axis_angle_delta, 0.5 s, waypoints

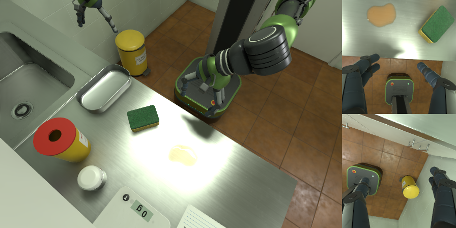R 563 -398 944, 5 -2 -100, 38 -92 3, 126, tips 0 -75 146, 12 74 147, -12 74 147. L 663 144 999, 28 -9 -96, -2 -100 9, 82, tips 0 49 146, 12 -50 147, -12 -50 147. Camera 943 226 1467, -38 -23 -90, -58 82 3

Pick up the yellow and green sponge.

right position: 0.0 0.0 0.0; rotation: -0.20 -0.98 -0.04 0.1
left position: 6.8 -8.4 1.6; rotation: -0.01 -0.44 -0.90 37.8; gripper: 9.1; thumb: 0.0 0.6 0.0; index: 0.0 -0.4 0.0; middle: 0.0 -0.4 0.0
